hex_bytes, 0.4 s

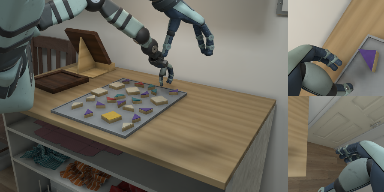R 94 162 660, 0 100 0, 96 0 30, 81, tips 13 -10 103, 18 89 104, 3 90 105, -11 90 102. L 97 448 1249, 0 100 1, -68 0 -73, 36, tips 13 -15 104, 20 -64 106, 5 -64 105, -8 -34 56. Base. Camera 499, 0 38 92, 100 0 0

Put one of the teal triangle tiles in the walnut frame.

8008008008008008000008008008008008008008008008008008008007CF8697BF8008008008B1800800800800800800800800800800800800800800800
